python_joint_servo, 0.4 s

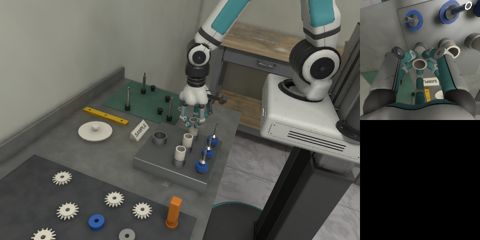R joints -16 18 137 -2 32 -4, 374 86 125, -11 -5 -99, 92 37 -12, 24, tips 0 -21 146, 19 -6 145, 12 16 146, -12 16 147, -20 -7 147. Torso joints 734. Base. Camera 274 879 638, 15 -82 -54, -95 -27 15
arm.servo_j([-0.278, 0.317, 2.386, -0.033, 0.557, -0.077])
arm.gripper.move(0.024)
arm.move_thumb(0.000, -0.021, 0.146)
arm.move_index(0.019, -0.006, 0.145)
arm.move_middle(0.012, 0.016, 0.146)
arm.move_ring(-0.012, 0.016, 0.147)
arm.move_little(-0.020, -0.007, 0.147)
torso.move(0.734)
base.move(0.000, 0.000, 0.000)

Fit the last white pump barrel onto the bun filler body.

arm.servo_j([-0.281, 0.284, 2.481, -0.048, 0.389, -0.217])
arm.gripper.move(0.009)
arm.move_thumb(0.000, 0.004, 0.130)
arm.move_index(-0.011, 0.003, 0.123)
arm.move_middle(-0.008, -0.010, 0.123)
arm.move_ring(0.007, -0.015, 0.120)
arm.move_little(0.015, 0.005, 0.120)
